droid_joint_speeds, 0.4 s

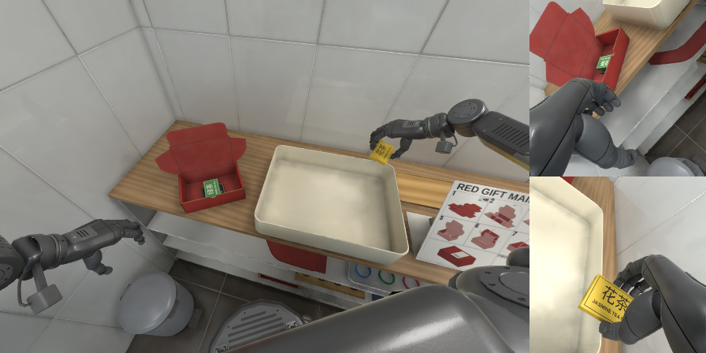R joints 43 82 -52 75 124 -50 -67, 456 -532 973, 17 0 -99, 76 64 13, 51, tips 15 12 124, 21 77 125, 4 77 125, -13 76 122, -27 74 109. L joints 2 79 -18 133 71 -49 -2, 319 258 952, 2 2 -100, -68 73 0, 68, tips 15 -5 125, 21 -88 126, 4 -88 126, -13 -88 122, -28 -91 109. Torso joints 361. Base. Head -15 50. Camera 67 -20 1449, 62 -17 -77, -26 -97 0

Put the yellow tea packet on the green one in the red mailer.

[0.00, 0.00, 0.00, 0.00, 0.00, 0.00, 0.00, 0.63, 0.000, 0.000, 0.000, 0.000, 0.000, 0.000, 0.000, 0.000, 0.000, 0.000, 0.000, 0.000, 0.000, 0.000, 0.000, 0.00, 0.00, 0.00, 0.00, 0.00, 0.00, 0.00, 0.30, 0.000, 0.000, 0.000, 0.000, 0.000, 0.000, 0.000, 0.000, 0.000, 0.000, 0.000, 0.000, 0.000, 0.000, 0.000, 0.000, 0.018, 0.030, -0.016, 0.00, 0.00]
